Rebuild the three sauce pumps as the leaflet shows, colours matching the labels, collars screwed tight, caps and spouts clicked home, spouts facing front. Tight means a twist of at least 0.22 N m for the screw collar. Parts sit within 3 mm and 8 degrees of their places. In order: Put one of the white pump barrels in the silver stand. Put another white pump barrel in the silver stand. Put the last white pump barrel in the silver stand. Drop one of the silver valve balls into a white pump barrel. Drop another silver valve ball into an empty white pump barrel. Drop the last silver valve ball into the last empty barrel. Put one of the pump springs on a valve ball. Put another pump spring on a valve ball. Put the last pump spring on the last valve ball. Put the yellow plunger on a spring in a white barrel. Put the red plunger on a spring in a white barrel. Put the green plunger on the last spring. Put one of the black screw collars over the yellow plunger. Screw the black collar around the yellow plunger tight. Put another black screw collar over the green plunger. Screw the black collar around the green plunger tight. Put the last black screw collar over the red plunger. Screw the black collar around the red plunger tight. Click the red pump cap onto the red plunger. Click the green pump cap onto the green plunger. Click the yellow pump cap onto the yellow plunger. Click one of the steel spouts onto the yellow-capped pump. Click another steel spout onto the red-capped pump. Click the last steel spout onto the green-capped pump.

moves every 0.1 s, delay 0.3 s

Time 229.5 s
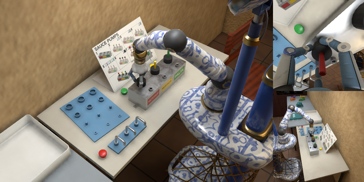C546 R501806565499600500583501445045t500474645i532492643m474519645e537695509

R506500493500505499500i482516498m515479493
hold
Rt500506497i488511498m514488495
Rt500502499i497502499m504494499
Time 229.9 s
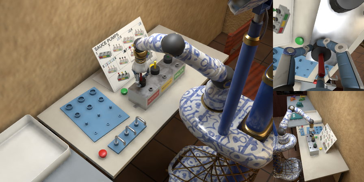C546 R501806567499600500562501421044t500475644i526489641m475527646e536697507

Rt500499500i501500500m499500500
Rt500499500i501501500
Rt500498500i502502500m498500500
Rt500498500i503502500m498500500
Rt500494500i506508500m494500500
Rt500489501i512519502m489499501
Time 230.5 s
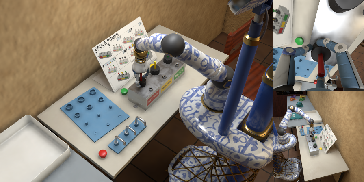C546 R502806567499600500561501421048t500473645i527489642m473529646e536697507

Rt500487501i511526503m490497501
Rt500489501i507530502m494496500
Rt500497500i500516501m499495500
Rt500502500i496505501m502496500
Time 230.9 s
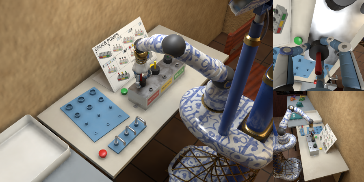C546 R502806565500600500561500420064t500462646i538502644m466527646e536697505

R500496500i495498501m502497500
R501484500500498500500
R501470500500495500500
R500458500500484500500
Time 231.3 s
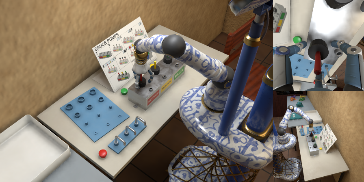C546 R503806564500600500561500420072t500457646i539522646m463522647e536697505

R499454498500474500500
R494467487500475499500
R487484474500483499500
R480498460500487500500
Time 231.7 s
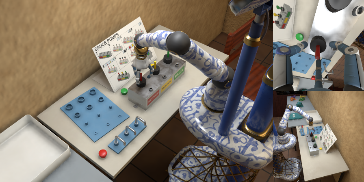C546 R502792564500600500572500431068t500458646i536521646m464521646e544689505

R476504452500487500500
R475508449500487500500
R474510449499487500500
R475512448499486500500
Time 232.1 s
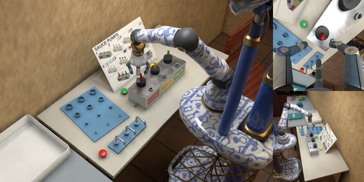C546 R497786552500600500588500452068t500458646i536521646m464521646e548687499

R475512449499486500500
R475513449500487501500
R475513450500487501500e493516479
R475514450499487500500
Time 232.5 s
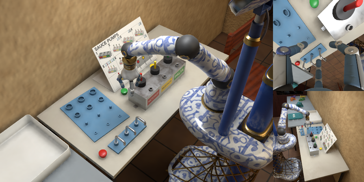C546 R486791530501600500595500470068t500458646i536521646m464521646e547691491

R475515450499487500500
R475516451499487501500
R476517451500487501500
R476519450500486501500
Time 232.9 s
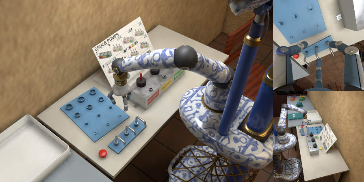C546 R476797509501600500599499489068t500458646i536521646m464521646e543699482

R476520451499486501500
R476521453499487501500
R476524455499487501500
R477528457499487501500
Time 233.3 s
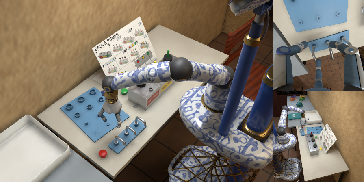C546 R466804488501600501600499509068t500458646i536521646m464521646e538709476

R479531461499488501500
R486529473500491501500
R492524486500495501500
R496513495
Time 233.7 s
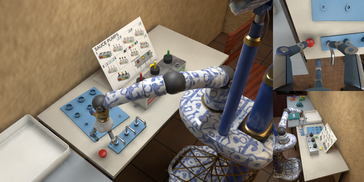C546 R457815469501600500596499527068t500458646i536521646m464521646e531726473

R498505499
hold
hold
hold
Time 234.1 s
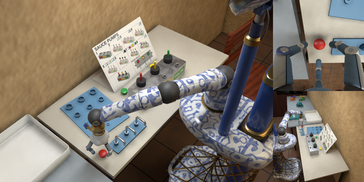C546 R454823463500600501594499534068t500458646i536521646m464521646e529732473

hold
R501504503t500502500i498499500m502498500
R501509504t500505500i496498500m504497500
R501514504i496498500
R500516503499500500500t500505500i496498500m504498500
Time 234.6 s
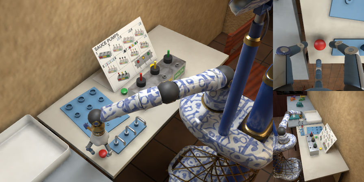C546 R453823463500600500594500534068t500458646i536521646m464521646e529732473

R500514501t500505500i496498500m504498500
R500510500i496498500m504498500
R500505500t500504500i496498500m504498500
Rt500504500i496498500m504498500
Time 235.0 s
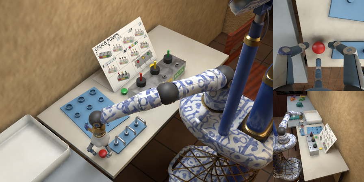C546 R454829464500600500594500534058t500464646i532518647m468518646e528735474

Rt500504500i496498500m504498500
Rt500504500i496498500m504498500
Rt500504500i496498500m504498500
Rt500504500i496498500m504497500
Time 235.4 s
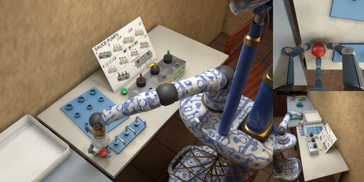C546 R454831464500600499594500534047t500469646i528516646m473516646e528736474

Rt500504500i496498500m504497500
Rt500499500i500499500m500499500
Rt500503499i496497498m504497498
Rt500506497i491495496m509495496
